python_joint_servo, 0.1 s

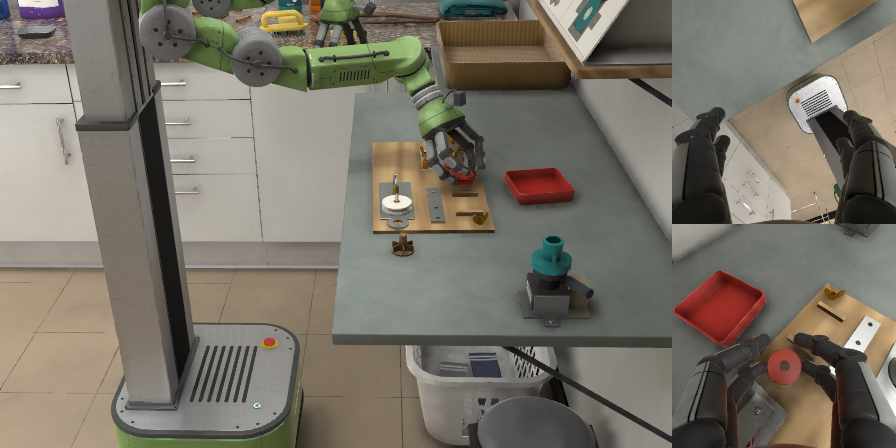R joints -15 -7 61 36 116 85 -45, 622 -205 48, 46 -50 -73, -73 -68 0, 25, tips 18 -22 145, 18 19 145, -18 27 147, -18 -27 146. L joints -10 -56 96 78 73 -161 140, 362 145 167, 0 -2 -100, -52 -85 2, 126, tips 18 74 147, 18 -74 147, -18 -74 147, -18 74 147. Torso joints 801. Base. Camera 458 -1664 726, -6 88 -48, 100 5 -3
right.servo_j([-0.270, -0.129, 1.067, 0.632, 2.020, 1.488, -0.793])
right.gripper.move(0.025)
right.move_thumb(0.018, -0.022, 0.145)
right.move_index(0.018, 0.019, 0.145)
right.move_middle(-0.018, 0.027, 0.147)
right.move_ring(-0.018, -0.027, 0.146)
left.servo_j([-0.168, -0.980, 1.680, 1.357, 1.275, -2.815, 2.450])
left.gripper.move(0.126)
left.move_thumb(0.018, 0.074, 0.147)
left.move_index(0.018, -0.074, 0.147)
left.move_middle(-0.018, -0.074, 0.147)
left.move_ring(-0.018, 0.074, 0.147)
torso.move(0.801)
base.move(0.000, 0.000, 0.000)

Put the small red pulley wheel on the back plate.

right.servo_j([-0.266, -0.253, 1.193, 0.711, 2.013, 1.561, -0.881])
right.move_thumb(0.018, -0.023, 0.145)
right.move_index(0.018, 0.018, 0.145)
right.move_middle(-0.018, 0.019, 0.145)
right.move_ring(-0.018, -0.020, 0.145)
left.servo_j([-0.169, -0.984, 1.681, 1.362, 1.274, -2.814, 2.451])
